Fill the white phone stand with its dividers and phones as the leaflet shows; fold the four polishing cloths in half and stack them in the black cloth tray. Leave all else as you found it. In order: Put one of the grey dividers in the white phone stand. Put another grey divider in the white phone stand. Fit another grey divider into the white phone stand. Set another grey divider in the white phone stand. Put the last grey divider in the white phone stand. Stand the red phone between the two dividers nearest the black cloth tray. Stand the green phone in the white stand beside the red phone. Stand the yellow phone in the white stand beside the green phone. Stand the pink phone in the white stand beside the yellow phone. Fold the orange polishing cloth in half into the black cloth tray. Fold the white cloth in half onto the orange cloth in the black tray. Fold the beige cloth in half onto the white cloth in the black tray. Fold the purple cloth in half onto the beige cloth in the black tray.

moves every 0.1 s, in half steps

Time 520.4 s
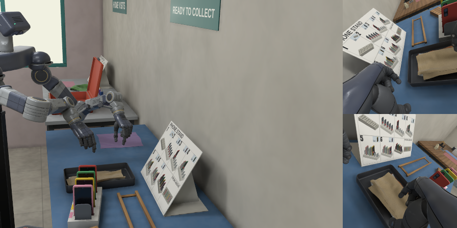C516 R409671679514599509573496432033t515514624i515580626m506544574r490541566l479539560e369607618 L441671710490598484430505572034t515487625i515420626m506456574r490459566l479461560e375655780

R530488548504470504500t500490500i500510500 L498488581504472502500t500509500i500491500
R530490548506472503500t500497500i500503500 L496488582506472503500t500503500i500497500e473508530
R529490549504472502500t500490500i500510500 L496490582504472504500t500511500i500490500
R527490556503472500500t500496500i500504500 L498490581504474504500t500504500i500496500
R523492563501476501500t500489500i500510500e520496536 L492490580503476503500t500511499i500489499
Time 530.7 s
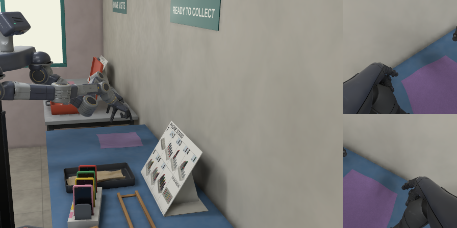C516 R435665776496599517597500526072t515488623i515606623m506544574r490541566l479539560e373607692 L423666824505599484403501475071t515512623i515396624m506456574r490459566l479461560e391641758

R497506497e500506500 L499506499e501504499
R499520499e500520500 L499520499e501518499
R499536499e499536501 L497534497e500534500
R497546500e499544501 L496546498e497544500
R499548499e499546501 L497548500e497546500
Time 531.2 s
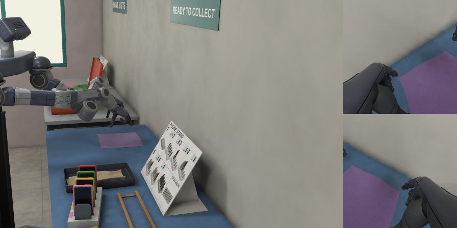C516 R435674776496599517597500526072t515488623i515606623m506544574r490541566l479539560e372614692 L423675824505598483403501475071t515512623i515396624m506456574r490459566l479461560e391647757

R497544497e500546500 L499544499e500544500
R497542497e500544500 L499540499e500542500
R497540497e500542500 L499538499e500540500
R497538500e500540500 L499536499e500540500
R497538500e500540500 L497538500e500542500
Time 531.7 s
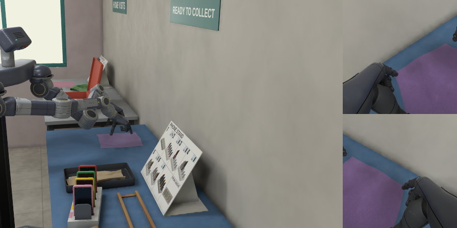C516 R435686776496599517597499526072t515488623i515606623m506544574r490541566l479539560e372626692 L423686824505599484403501475071t515512623i515396624m506456574r490459566l479461560e391659757

R499534499e500538500 L497534500e501538501
R497522497e501530499 L497522497e504530502
L497508497
hold
L497498500
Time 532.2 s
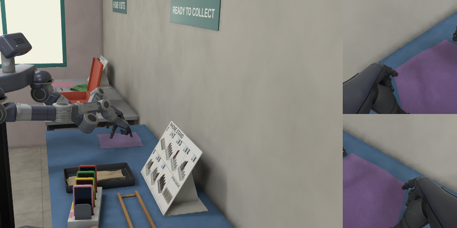C516 R435690776496599517597499526072t515488623i515606623m506544574r490541566l479539560e373632692 L423690824505599484403501475071t515512623i515396624m506456574r490459566l479461560e391665758

hold
hold
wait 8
R499504499 L499504499
R499510499 L499510499
R499514499 L497512500
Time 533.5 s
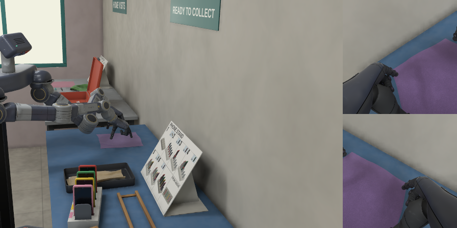C516 R435692776496599517597500526072t515488623i515606623m506544574r490541566l479539560e372633692 L423692824505599484403501475071t515512623i515396624m506456574r490459566l479461560e391666757

R499514496 L497512500500500500500
R499514496 L497512500
R499514496 L499514499
R499514499 L499514499
R499512499 L497512500
